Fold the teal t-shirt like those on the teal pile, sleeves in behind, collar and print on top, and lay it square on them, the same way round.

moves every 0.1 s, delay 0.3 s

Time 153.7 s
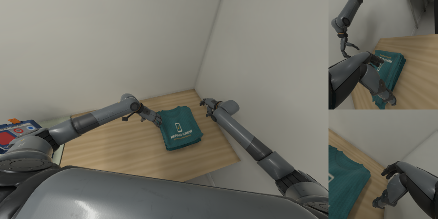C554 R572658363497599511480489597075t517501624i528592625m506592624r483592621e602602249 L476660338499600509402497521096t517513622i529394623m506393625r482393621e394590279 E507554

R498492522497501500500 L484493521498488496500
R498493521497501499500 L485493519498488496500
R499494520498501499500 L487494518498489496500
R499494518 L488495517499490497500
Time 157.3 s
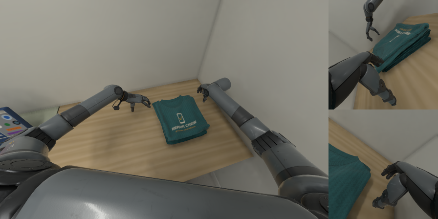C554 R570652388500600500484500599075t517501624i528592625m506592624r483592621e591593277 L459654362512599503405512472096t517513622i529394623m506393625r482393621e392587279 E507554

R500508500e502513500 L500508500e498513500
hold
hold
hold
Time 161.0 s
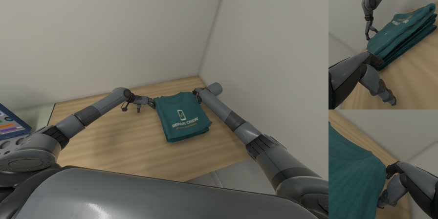C554 R561658385500600500484500599075t517501624i528592625m506592624r483592621e588598275 L467661364512599503405512472096t517513622i529394623m506393625r482393621e399592283 E507554

Lm500498499
Lr500499499
hold
Rt500501500 Lm500497500
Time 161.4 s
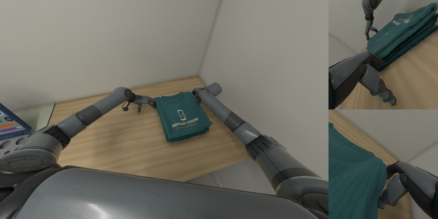C554 R560658385500600500484500599075t517501624i528592625m506592624r483592621e587598275 L468661365512599504405512472096t517513622i529394623m506394625r482394621e400593283 E507554

hold
R501500500t500495500i501506500m500506500r500505500
R503500501t501488499i501510500m500512500r499511500 L499500499m500497499r500498500
R505500502t501483496i501514498m500514500 L497500498
R506500502r499508500 L496499498m500497499r500499500
R506500502t500496499r500505500 L494499498r500501500
R507499502t500501501i500501500 L493499497m500501500
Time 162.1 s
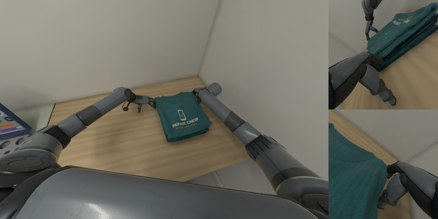C554 R560658385500600500484500599085t516496624i528598625m506598624r483597622e588598275 L468661365512599504405512472096t517513622i529394623m506393625r482393621e400593283 E507554

R507499502 L493499497m500502501
R507498502 L494499497
R507498502 L494498498
R507498502 L493498498
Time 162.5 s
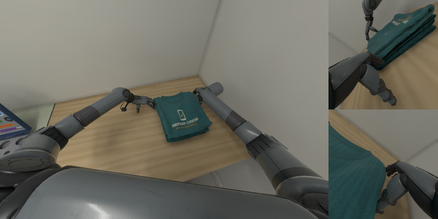C554 R563658386500600500484500599096t517485621i529607623m506607624r482606621e588597276 L466660364512599504405512472096t517513622i529394623m506391624r482393621e398592282 E507554

R507495502 L493496497
R506491502 L494492497499500500500
R506486502 L494486498
R506482502 L495481498
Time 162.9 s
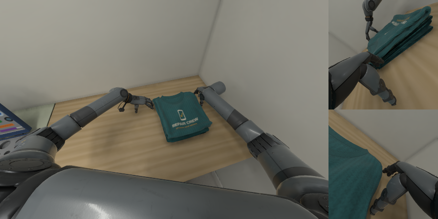C554 R566657387500600500484500599096t517487622i529606624m506607624r482607621e589597276 L463659363512599504405512472096t517513622i529394623m506393625r482393621e396591281 E507554

R505478501 L495478498
R505475500 L494475498
R504474501 L494475497
R502477500 L494477497e490486498
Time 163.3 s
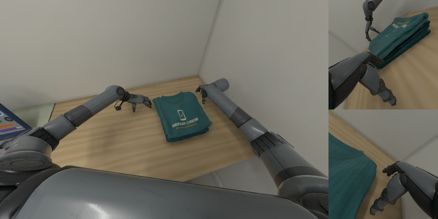C554 R569652388500600500484500599096t517487622i529606624m506607624r482607621e591595276 L461654362512599503405512472096t517513622i529394623m506393625r482393621e393589279 E507554

R501479497 L494480495
R502480493 L495481492500501500500
R504481488 L495481487
R506482483e517496487 L496481483
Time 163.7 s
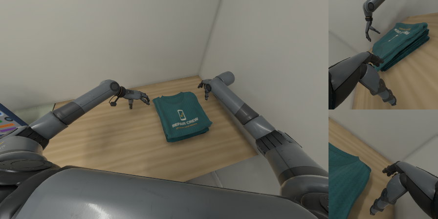C554 R571641388500600500484500599096t517487622i529606624m506607624r482607621e594592277 L458643361512599503405512472096t517513622i529394623m506393625r482393621e389583278 E507554

R507483479 L497483480
R507484477 L498484477
R508485476 L499485476
R509485475 L499485476
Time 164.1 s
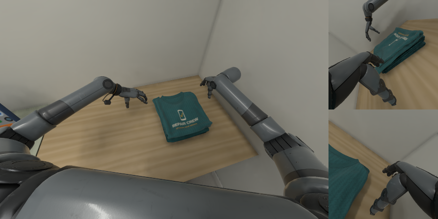C554 R572633383500600500484500599096t517487622i529606624m506607624r482607621e600590272 L456635356512599503405512473096t517513622i529394623m506393625r482393621e384578274 E507554

R508486474 L499486476
R508488475 L499488476
R508489477 L499489478
R507490478 L499490480e493479487
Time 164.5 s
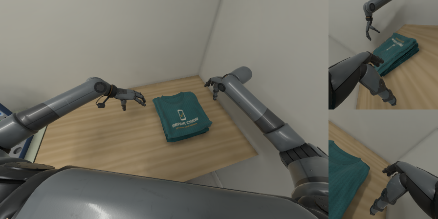C554 R575625373500600500484500599096t517487622i529606624m506607624r482607621e607589264 L455628346512599503405512473096t517513622i529394623m506393625r482393621e378571266 E507554

R506491481 L500492482
R506493484 L500493484
R504496489 L500495489
R501498495
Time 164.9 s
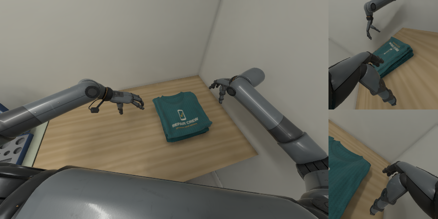C554 R579620362500600500484500599096t517487622i529606624m506607624r482607621e613588255 L454623336512599503405512473096t517513622i529394623m506393625r482393621e374562259 E507554

L500500500
hold
hold
L500500499
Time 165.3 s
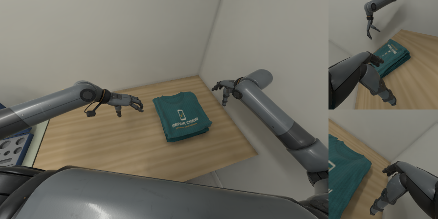C554 R580618357500600500484500599096t517487622i529606624m506607624r482607621e615587250 L454620331512599503405512473096t517513622i529394623m506393625r482393621e373557256 E507554

hold
hold
hold
hold
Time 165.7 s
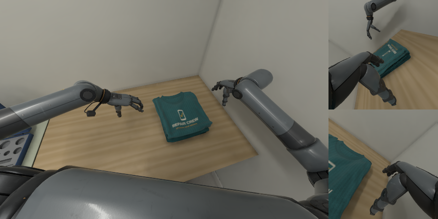C554 R580618357500600500484500599096t517487622i529606624m506607624r482607621e615587250 L455621331512599503405512473096t517513622i529394623m506393625r482393621e373557256 E507554

hold
hold
hold
hold
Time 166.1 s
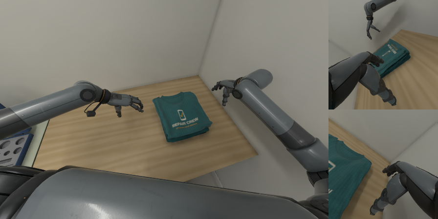C554 R580618357500600500484500599096t517487622i529606624m506607624r482607621e615587250 L455621331512599503405512473096t517513622i529394623m506393625r482393621e373557256 E507554

hold
hold
hold
hold
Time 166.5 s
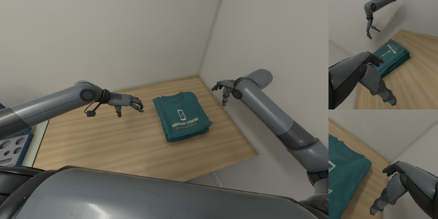C554 R580618357500600500484500599096t517487622i529606624m506607624r482607621e615587250 L454621331512599503405512473096t517513622i529394623m506393625r482393621e373557256 E507554

hold
hold
hold
hold
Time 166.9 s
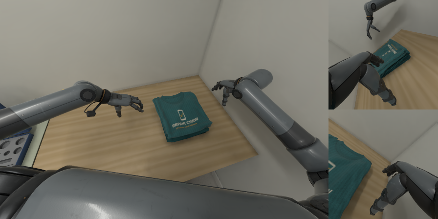C554 R580618357500600500484500599096t517487622i529606624m506607624r482607621e615587250 L455621331512599503405512473096t517513622i529394623m506393625r482393621e373557256 E507554

done
